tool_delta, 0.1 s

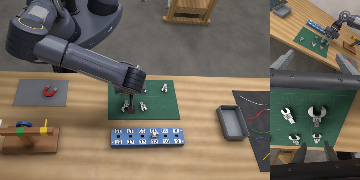R 65 742 486, 0 90 44, -98 8 -16, 44. L 153 531 775, 4 56 -83, -89 -36 -29, 110. Camera 806, 11 83 54, 99 -13 0

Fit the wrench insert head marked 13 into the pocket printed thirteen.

R512496488504511485500 L500500500500500500500
